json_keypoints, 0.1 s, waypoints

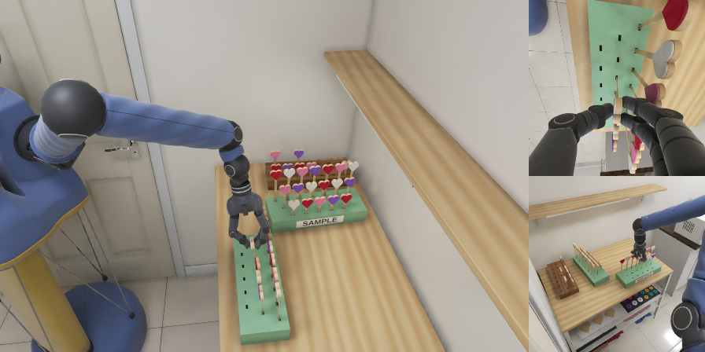R 185 -901 213, -15 -26 -95, 58 -81 13, 7, tips 0 -15 176, 15 15 178, -15 14 178. Base. Camera -531 -1324 1119, 70 37 -61, 47 -88 0
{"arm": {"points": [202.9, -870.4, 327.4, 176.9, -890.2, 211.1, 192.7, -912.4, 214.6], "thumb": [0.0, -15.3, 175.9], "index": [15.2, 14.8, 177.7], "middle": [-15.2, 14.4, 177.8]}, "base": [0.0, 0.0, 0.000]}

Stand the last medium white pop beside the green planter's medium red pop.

{"arm": {"points": [193.7, -855.7, 307.3, 181.5, -894.6, 194.0, 193.5, -909.6, 199.6], "thumb": [0.0, -8.6, 173.4], "index": [15.2, 7.8, 174.8], "middle": [-15.2, 8.4, 175.8]}, "base": [0.2, 0.1, 0.000]}
